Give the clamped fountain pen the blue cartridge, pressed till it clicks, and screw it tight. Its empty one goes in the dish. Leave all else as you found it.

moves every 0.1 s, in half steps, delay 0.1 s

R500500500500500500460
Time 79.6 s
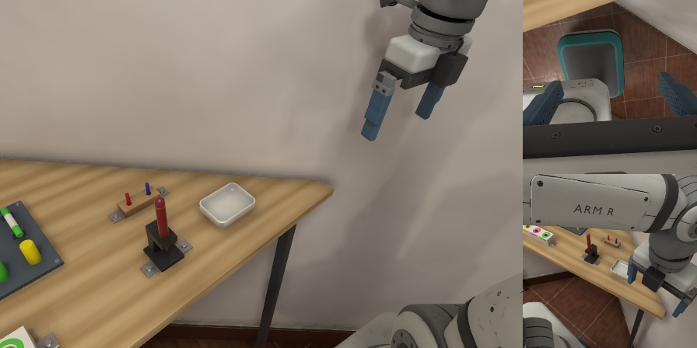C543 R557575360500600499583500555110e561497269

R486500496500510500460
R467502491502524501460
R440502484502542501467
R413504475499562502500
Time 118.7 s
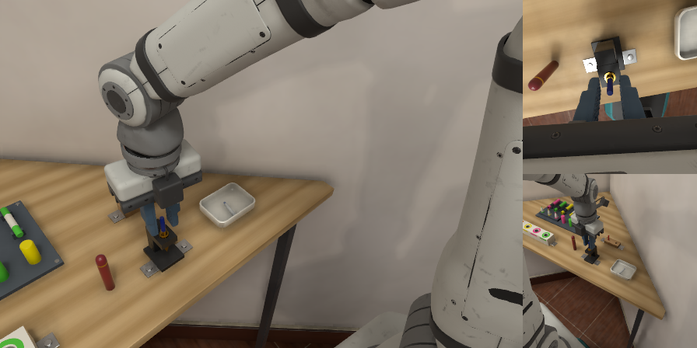C543 R474612337501600500579499561021e538499298

R497458495
R485460486
R463472474500500500514
R437486455
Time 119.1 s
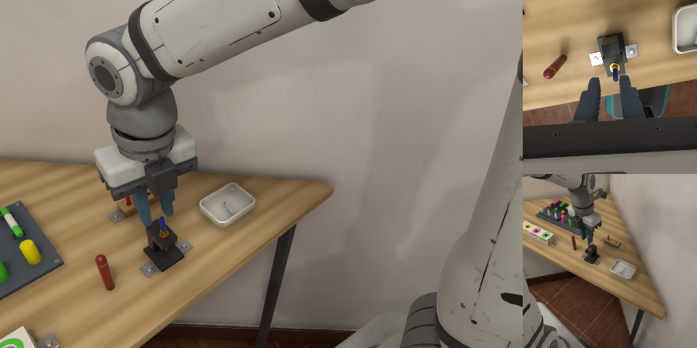C543 R470603334501600500579499561021e541498296

R425502445
R431518449
R449528464
R474532481
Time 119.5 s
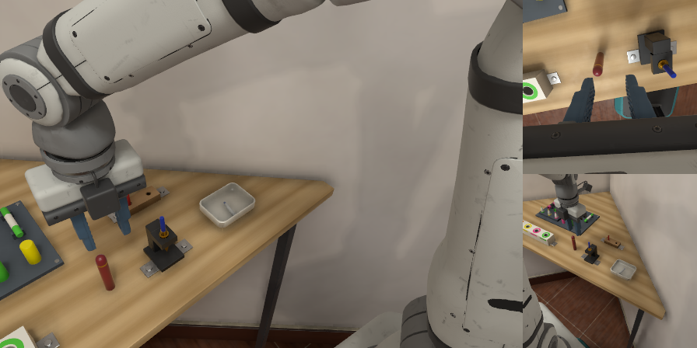C543 R457605325501600500579499561035e533500296

R491526494
R501514498
hold
R500500500
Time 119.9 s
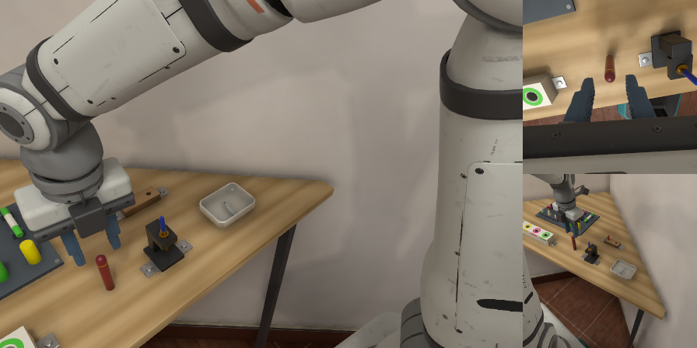C543 R455610323501600500579499561035e529501296

hold
hold
R500516500
R500532500
R500546500
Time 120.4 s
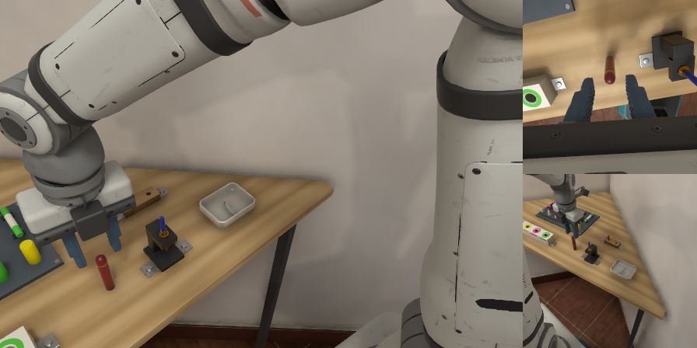C543 R455613323501600500579499561035e527502297

R502552501500500500489
R502544501
R499530502
R500514500
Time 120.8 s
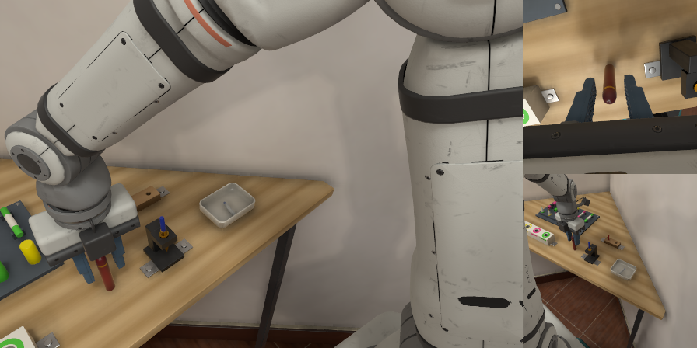C543 R455622323501600500579499561028e523503299

hold
hold
R500500500500500500483
R500500500
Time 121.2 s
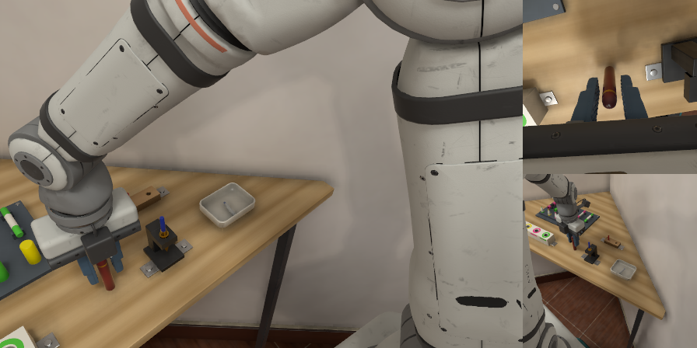C543 R455623323501600500579499561020e522504299

hold
hold
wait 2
R500484500
R500462500
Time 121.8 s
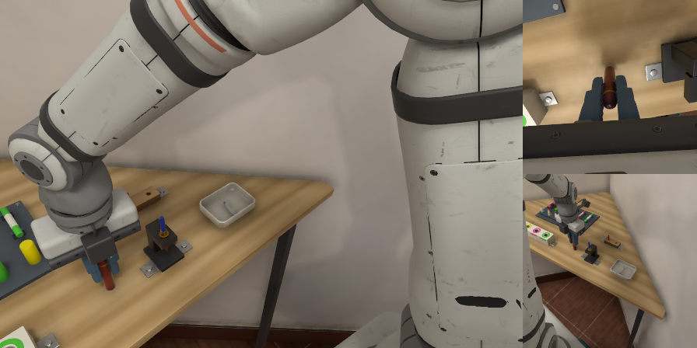C543 R455623323501600500579499561013e522504299

R500434500
R500414500
R502402501
R507404504
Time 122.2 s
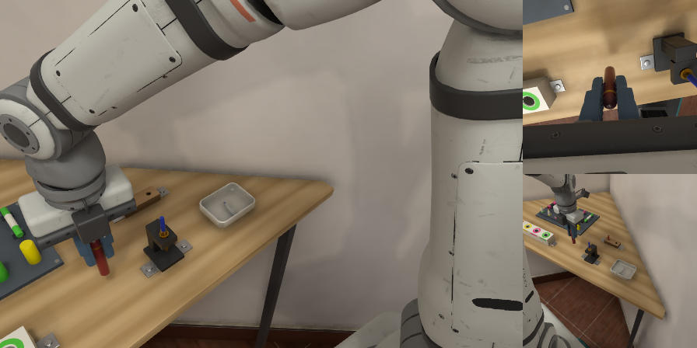C543 R455610323501600500579499561013e529501297

R523422516
R540442529
R557468544
R569488551
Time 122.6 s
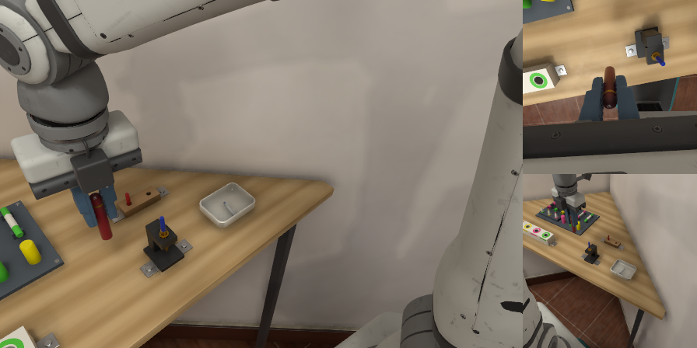C543 R461592328500600500579500561013e541498294

R563504545
R547512535
R525518521
R512520509
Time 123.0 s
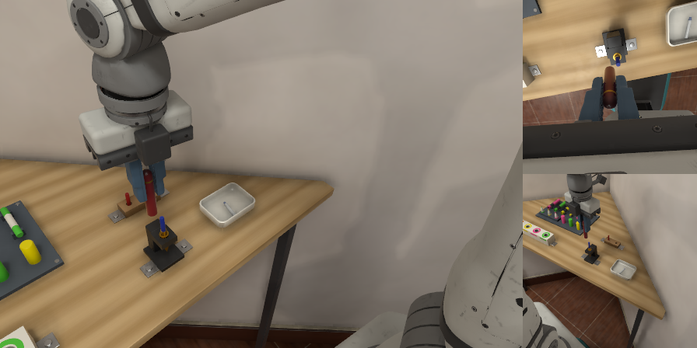C543 R473593337500600500579500561013e546497294

R504514501
hold
hold
R500514500
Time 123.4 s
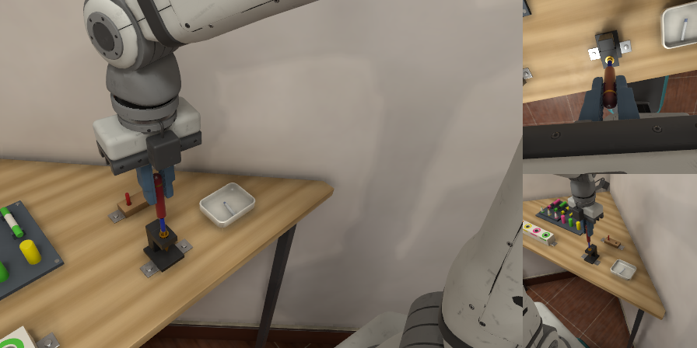C543 R474595337501600500579499561013e546497294

R500528500
R500536500
R500534500
R500526500
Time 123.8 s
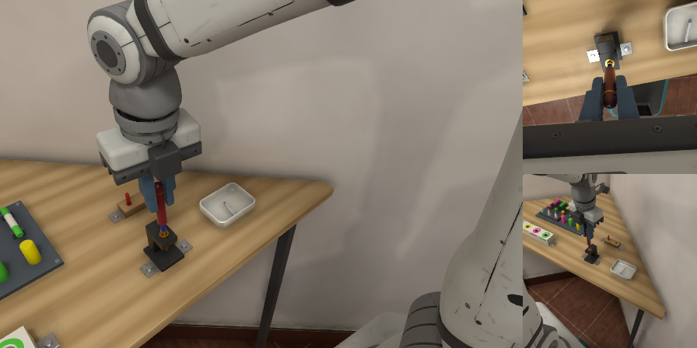C543 R474600337501600500579499561013e544497295

R500518500500492500500
R500508500500454500500
R499502502500414500500
R500500500500394500500
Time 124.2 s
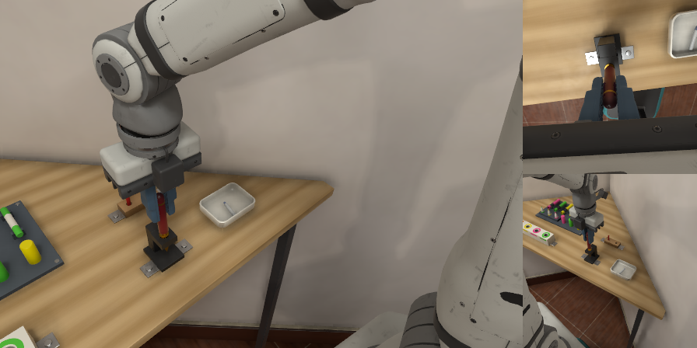C543 R474605337501600500570500572013e542498296

R500500500500390500500
R501500498500390500500
R501500498500390500500
R500500500500390500500
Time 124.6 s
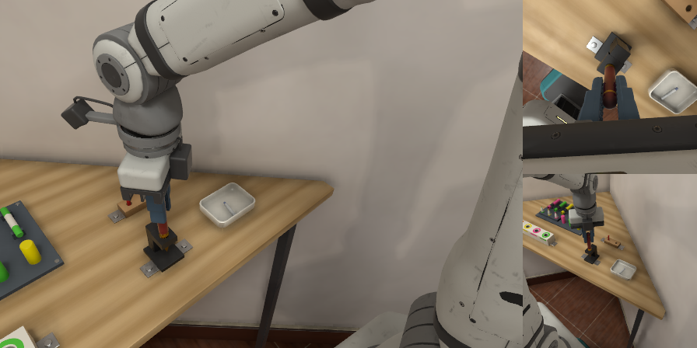C543 R474605337501600500487501599013e542498296

R502500501500390500500
R501500502500390500500
R499500502500390500500
R500500500500390500500
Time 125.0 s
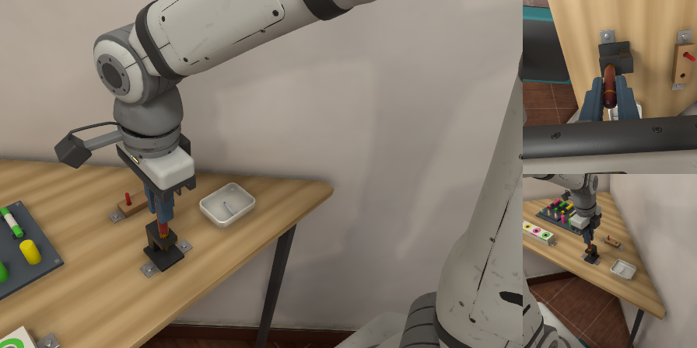C543 R474605337501600499425501566013e542498296

R498500499502390501500
R500500500502388501500
R500500500500388500500
R500502500500390500500
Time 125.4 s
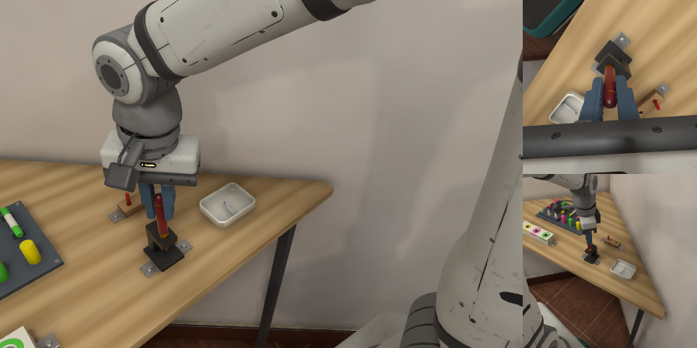C543 R473605337501600500401501489013e542498296

R500502500500398500500
R500500500500436500500
R500498500500476500500
hold
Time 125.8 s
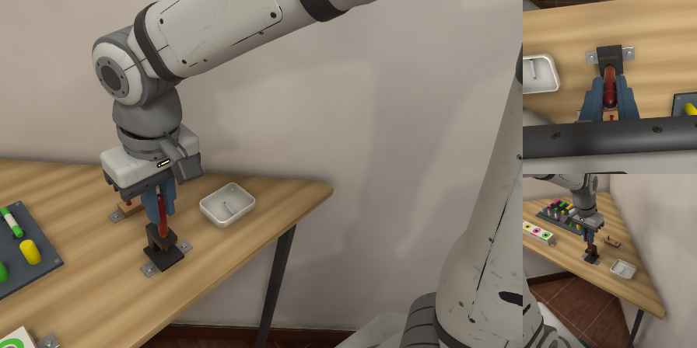C543 R473605337501600500431501428013e542498296

hold
hold
R500504500
R500508500500506500500
R500508500500538500500
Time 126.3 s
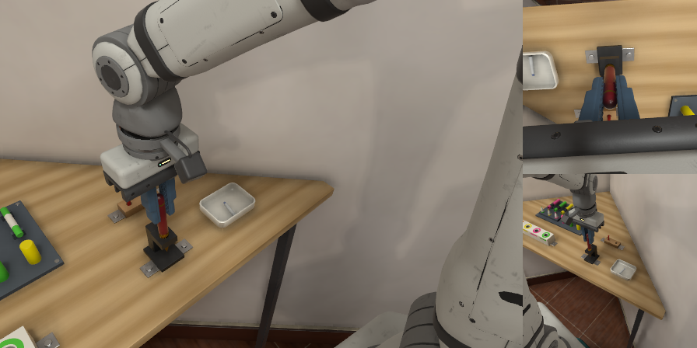C543 R473605337501600500431501427013e541498297

R500506500500574500500
R500506500500592500500
R500504500500594500500
R500504500500594500500
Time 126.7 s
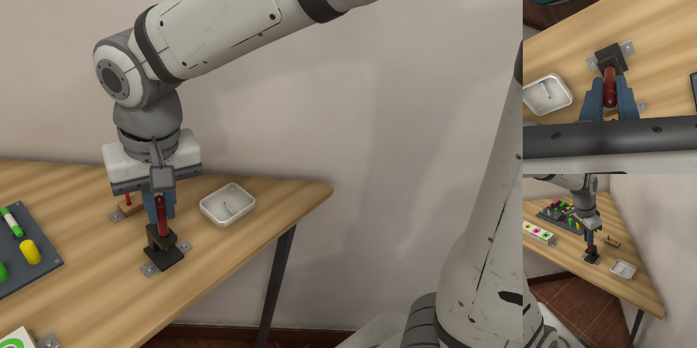C543 R474606337501600500404501473013e541498297

R500504500500594500500
R500504500500594500500
R500504500500594500500
R500502500500594500500
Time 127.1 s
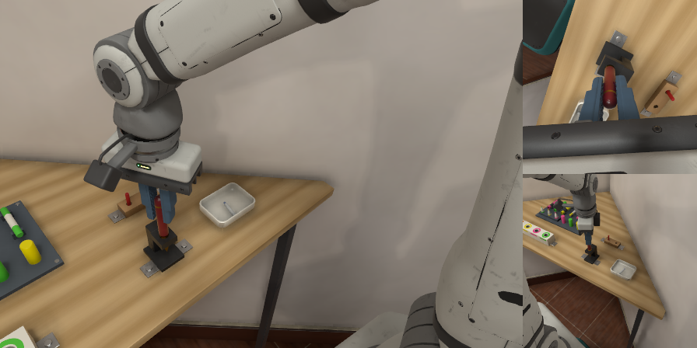C543 R474606337501600500405501532013e541498297

R500504500500594500500
R500504500500594500500
R500502500500596500500
R500504500500596500500
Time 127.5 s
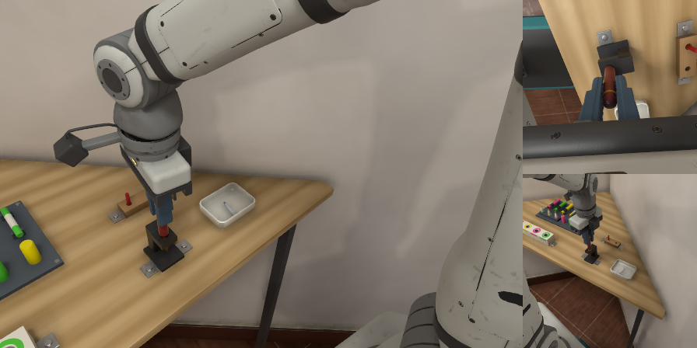C543 R474606337501600500448501585013e541498297

R500504500500594500500
R500502500500594500500
R500504500500594500500
R500504500500594500500
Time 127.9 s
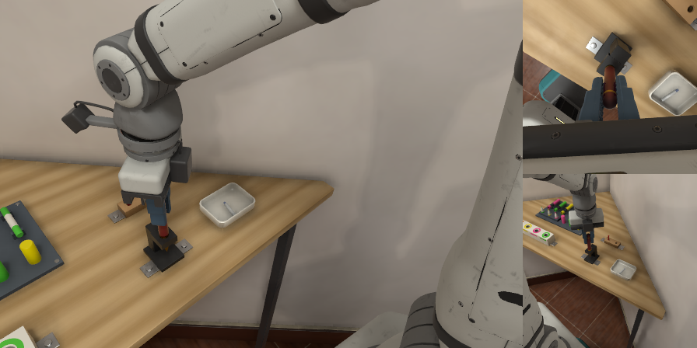C543 R474606337501600500524500597013e541498297

R500504500500594500500
R500504500500594500500
R500502500500594500500
R500504500500594500500
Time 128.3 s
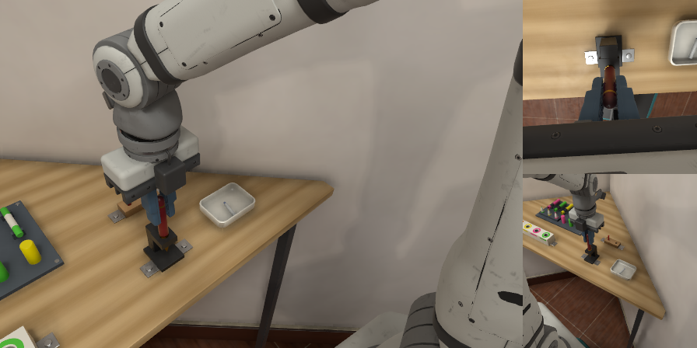C543 R474606337501600500580499560013e541498297

R500504500500596500500
R500504500500594500500
R500502500500594500500
R500504500500594500500
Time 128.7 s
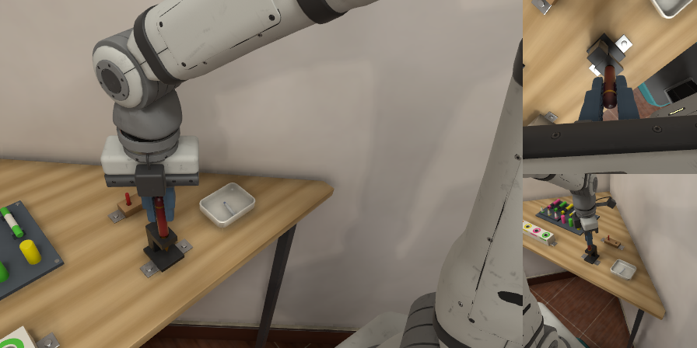C543 R474606337501600500600499503013e541498297

R500504500500594500500
R500502500500594500500
R500502500500594500500
R500504500500594500500
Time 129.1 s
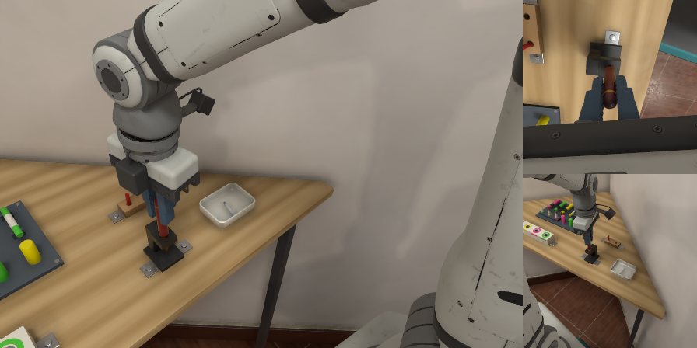C543 R474606337501600500573499432013e541498297

R500504500500594500500
R500504500500594500500
R500502500502594501500
R500502500502596501500
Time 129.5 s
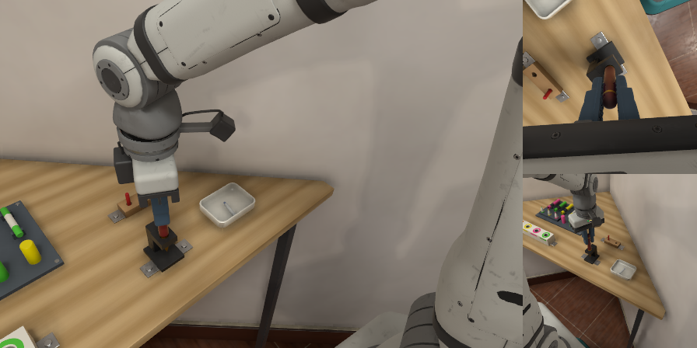C543 R474606337501600500521499402013e541498297

R500504500500578500500
R500504500500540500500
hold
hold
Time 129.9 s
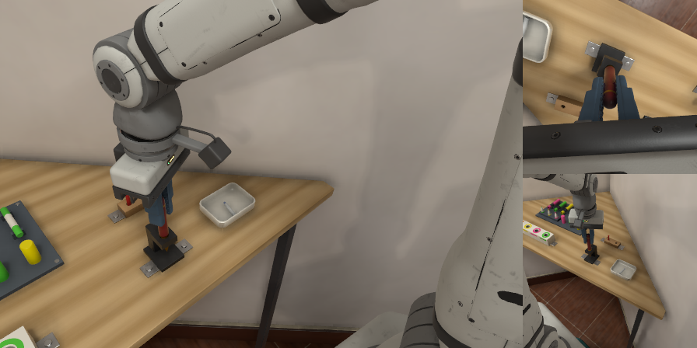C543 R474606337501600500469500405013e541498297

R500500500500500500510
R500502500500498500506
hold
R500500500500490500500
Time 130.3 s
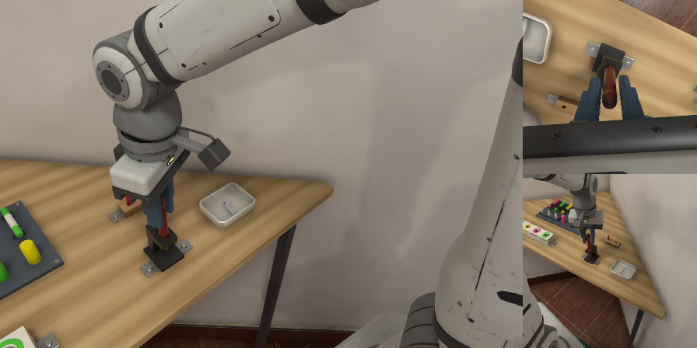C543 R474606337501600500469500405023e541498297

R500498500500450500500
R500498500500406500500
R500498500500384500500
R500500500500382500500
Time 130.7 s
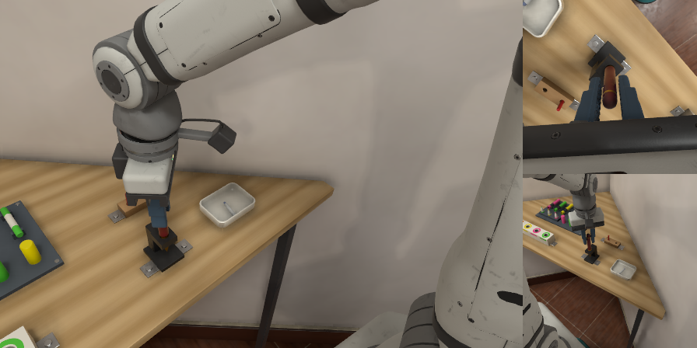C543 R473606337501600500527500404019e541498297

R500500500500382500500
R502500501500380500500
R502500501500380500500
R500500500500380500500
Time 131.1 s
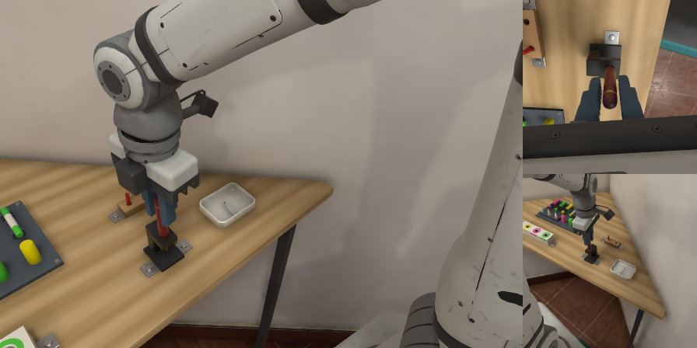C543 R474606337501600500587500450019e541498297

R500500500500380500500
R500500500501382498500
R500500500501382498500
R500500500500380500500
